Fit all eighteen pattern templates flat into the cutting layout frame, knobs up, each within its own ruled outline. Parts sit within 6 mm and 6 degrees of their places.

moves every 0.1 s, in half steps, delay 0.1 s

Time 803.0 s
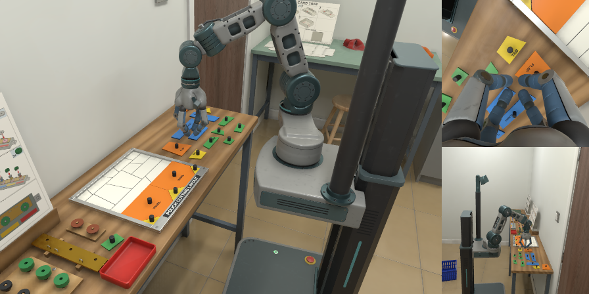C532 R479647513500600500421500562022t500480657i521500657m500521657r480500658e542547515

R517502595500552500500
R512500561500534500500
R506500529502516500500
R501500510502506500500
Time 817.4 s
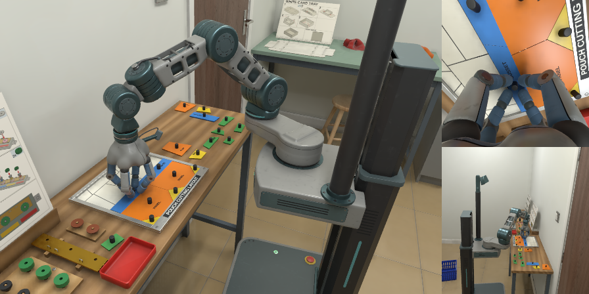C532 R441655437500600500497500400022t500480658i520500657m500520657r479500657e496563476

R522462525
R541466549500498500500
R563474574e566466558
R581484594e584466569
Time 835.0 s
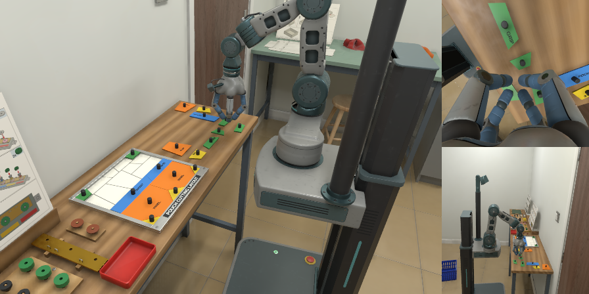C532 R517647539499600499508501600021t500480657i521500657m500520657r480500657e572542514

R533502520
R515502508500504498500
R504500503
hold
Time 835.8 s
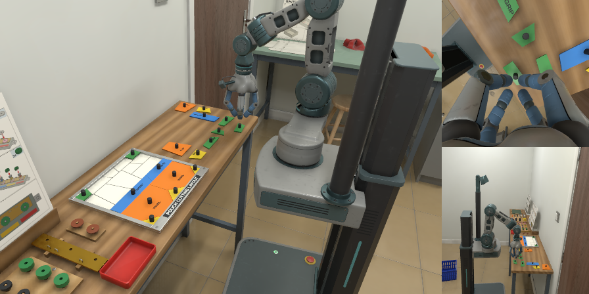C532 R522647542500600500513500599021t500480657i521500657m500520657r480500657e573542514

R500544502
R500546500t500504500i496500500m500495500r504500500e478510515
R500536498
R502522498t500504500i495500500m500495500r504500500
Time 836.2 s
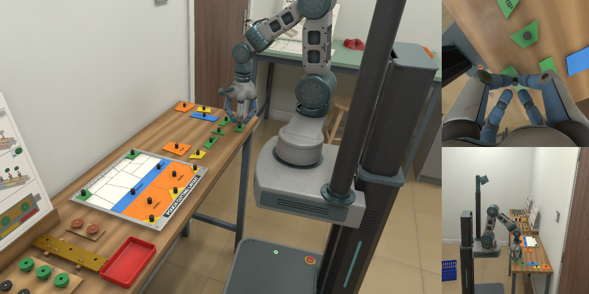C532 R522657542501600500513500599016t500482657i518500657m500517657r482500657e568544517

R500510500t500505500i495500500m500495500r505500500
Ri495500500m500495500r505500500
Rt500505500i495500500m500495500
Rt500501499i499500499m500498499r501500499
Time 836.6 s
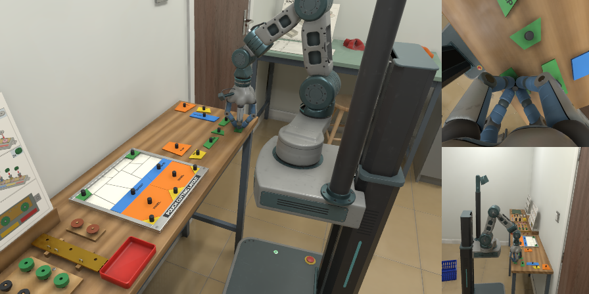C532 R522659542500600500513500599009t500486658i515500658m500514658r486500658e568544517

Rt500506496i491500495m500490494r509500495
R500492500t500512493i483500490m500482489r518500490
R498476500t500515491i478500486m500477485r522500486
R491464493500492502500t500514492i479500487m500478486r521500487
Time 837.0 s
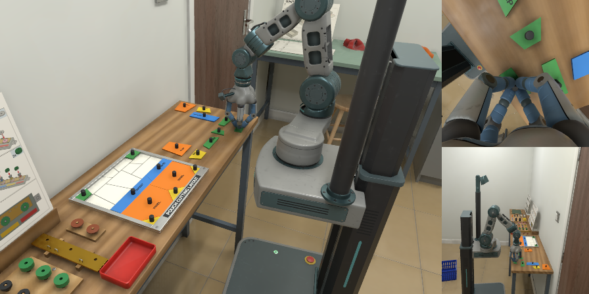C532 R522657542500600500513500599007t500487657i513500657m500513657r487500657e569543516

R480460485500480500500
R458464469500462500500
R431474453500442500500
R415486441500426500500
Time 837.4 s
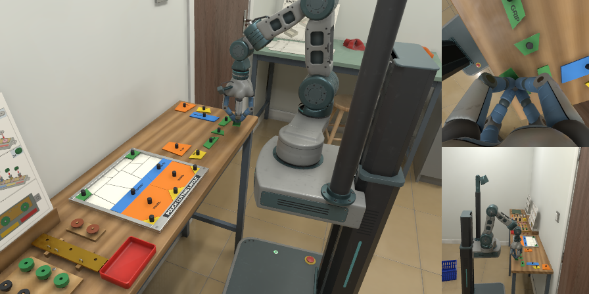C532 R515650538500600500493500600006t500487656i513500657m500512657r487500657e569542515

R406494434500416500500
R406498430500412500500
R404500428500412500500
R404500428500414500500
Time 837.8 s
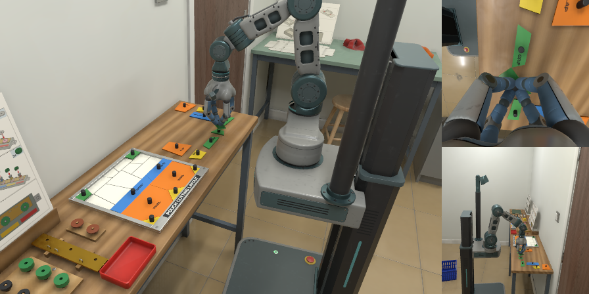C532 R493648522500600500431500572006t500487656i513500657m500512657r487500657e553544515

R404502430500414500500
R404500430500412500500
R404500430500412502500
R404500430498412502500
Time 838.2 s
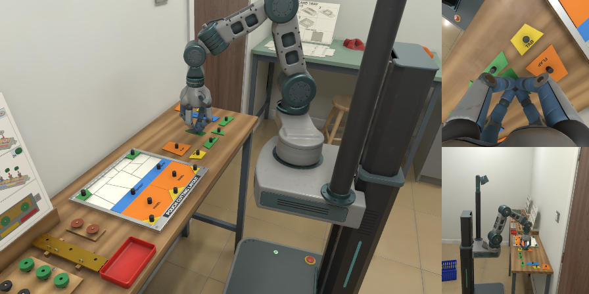C532 R473648507500600500401500517006t500487656i513500657m500512657r487500657e535546512

R404500430498412500500e416530475
R402500431500412500500e417534469
R404500430500412502500
R404500430500414502500
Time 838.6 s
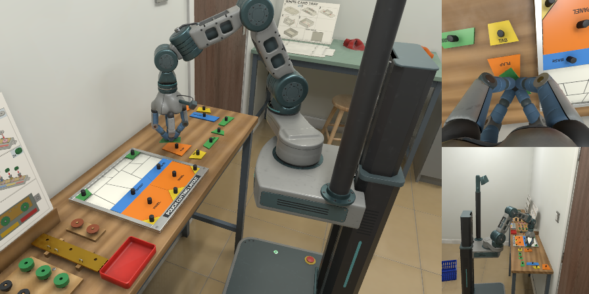C532 R455648495501600500407501462006t500487656i513500657m500512657r487500657e516553506

R404500430500414502500
R406502432500414502500
R411502435500418502500
R426508445500432502500
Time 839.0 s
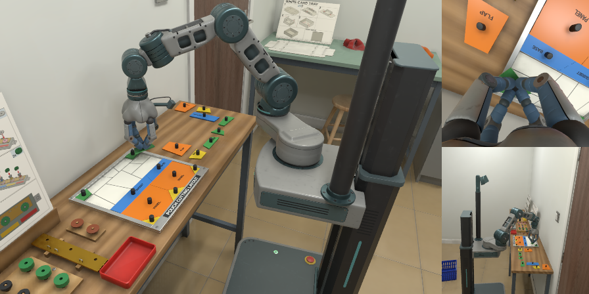C532 R435649481501600500447501415006t500487656i513500657m500512657r487500657e498560497

R446518461500450502500
R469526478498470502500
R487528492
R498522498500498502500e496514499
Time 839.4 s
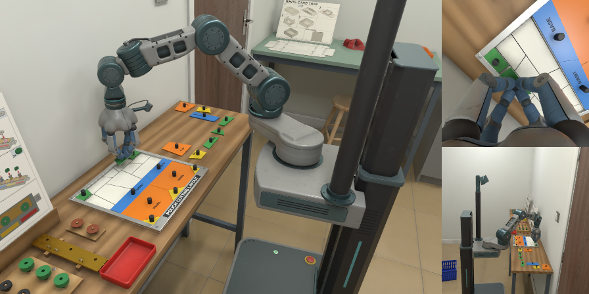C532 R425653473500600500477500403006t500487656i513500657m500512657r487500657e490565493

hold
R500502502
hold
hold
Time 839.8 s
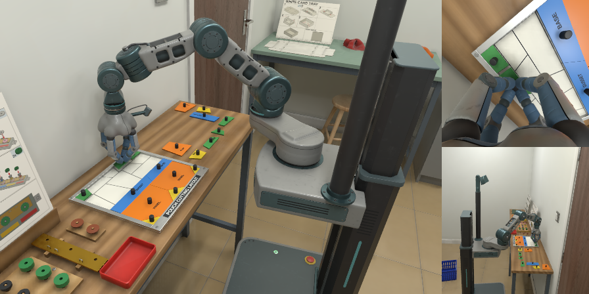C532 R425655473500600500477500403006t500487656i513500657m500512657r487500657e490566493

R500502502
R500506502
R500512502
R500512502
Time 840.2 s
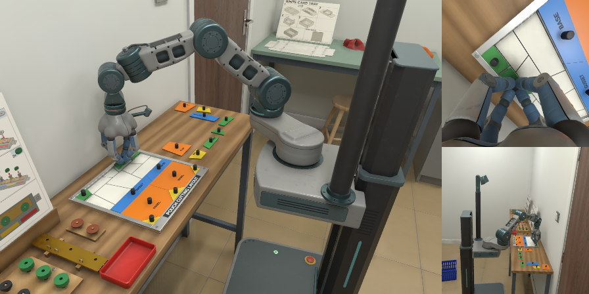C532 R425656474500600500477500403006t500487656i513500657m500512657r487500657e490567493

R497508506
R495504511t500510495i485500491m500483490r516500491
Rt500503498i495500497m500494497r505500497
Rt500499500i501500500m500501500r499500500
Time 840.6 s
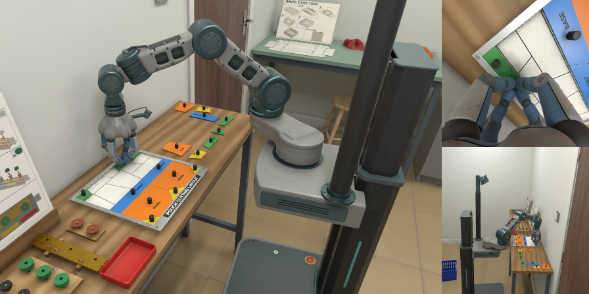C532 R424657475500600500477500403007t500487657i513500657m500513657r487500657e490567493

R500500502500500500500t500497500i503500500m500503500r497500500
R500496502t500495500i505500500m500505500r495500500
hold
Rt500498500
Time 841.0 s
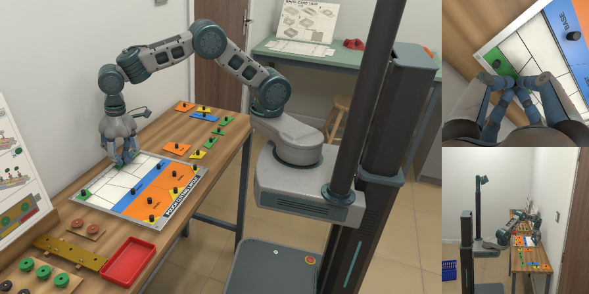C532 R424657475500600500477500403017t500482657i518500657m500518657r482500657e490567493

R500500500t500499500i502500500m500503500r498500500
Rt500499500r498500500
Rt500498501i502500501
R500492500
R500478500
R509466505500502500500
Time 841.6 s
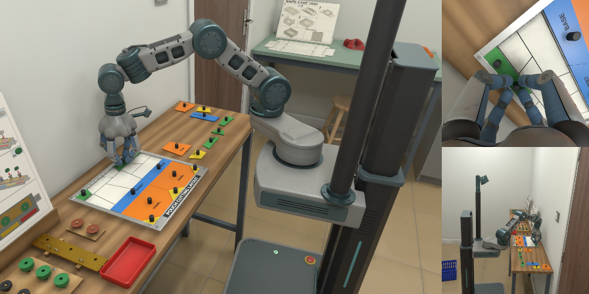C532 R424656475500600500477500403021t500480657i520500658m500520657r480500657e490566493

R524462517500506500500
R547466534500512500500
R570474555500518498500
R590484571500522498500
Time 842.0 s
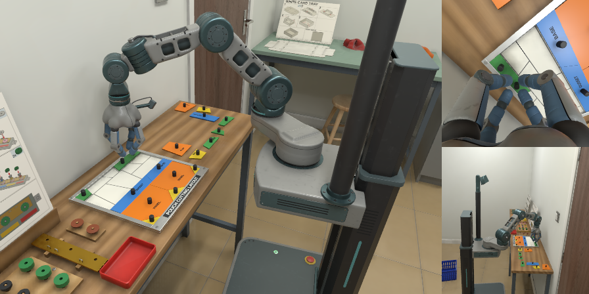C532 R431649480499600500471500404021t500480658i520500658m500520657r480500657e500559498

R599494577500526500500
R605498579500528500500
R605500579500528498500
R603500579500526498500e592474540
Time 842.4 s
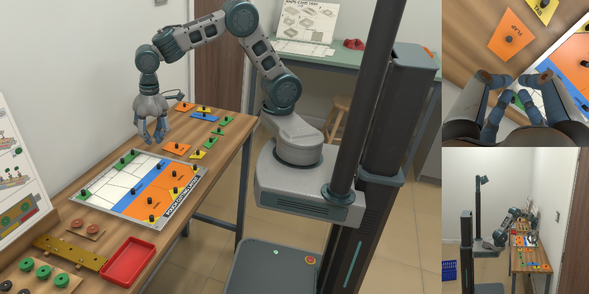C532 R455647498499600500451500413021t500480658i520500658m500520657r480500657e520551508

R603500579500526498500e593480534
R605500579500526498500e595480530
R603500579500526498500
R603500579500528498500
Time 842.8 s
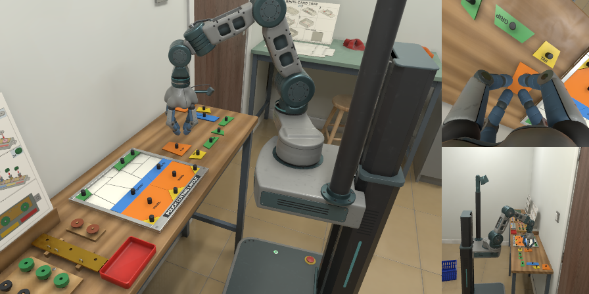C532 R474647512499600500437499422021t500480658i520500658m500520657r480500657e540546514

R602500579500528498500
R594498572500524498500
R581500562500520498500
R558500545502516498500
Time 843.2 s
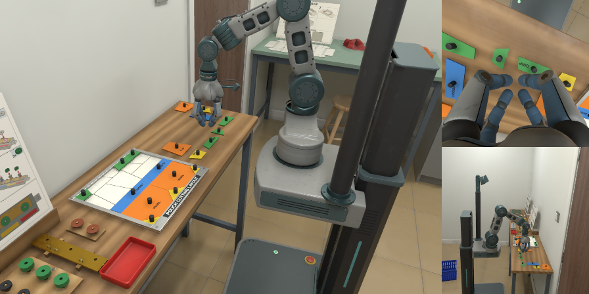C532 R495647528499600499424499435021t500480658i520500658m500520657r480500657e557544516

R534500526
R513500510500504500500
hold
R500500502
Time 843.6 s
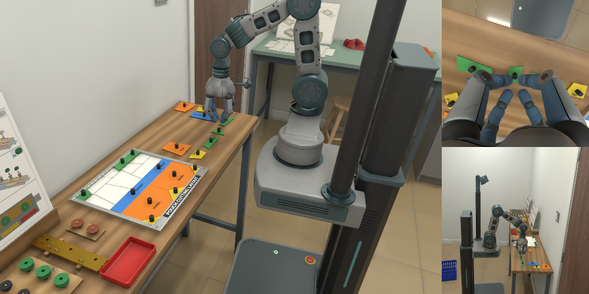C532 R501647532499600500420499440021t500480658i520500658m500520657r480500657e560543516

hold
hold
R500516500
R500534500
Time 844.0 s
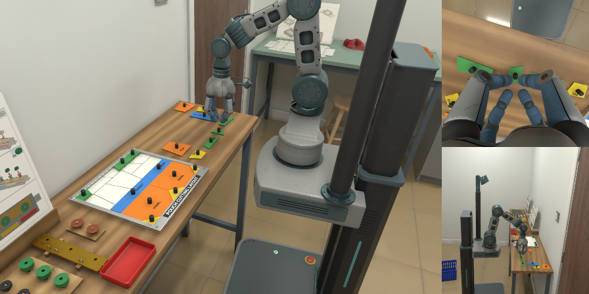C532 R501648533499600500420499440021t500480658i520500658m500520657r480500657e560543517

R498546500
R498544500t500505500i494500500m500495500r504500501
R500536500
R500522500t500505500m500495500
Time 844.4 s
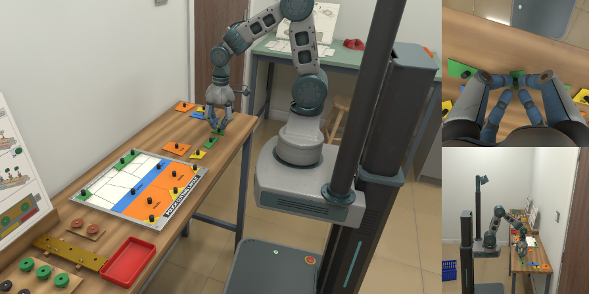C532 R501657533500600500420500440018t500482658i518500658m500518658r481500657e554545518

R500510500t500505500i494500500m500495500r505500500
Rt500505500i494500500m500495500r506500500
Rt500503500i494500500m500499500r506500500
Rt500504498i494500497m500494497r506500497
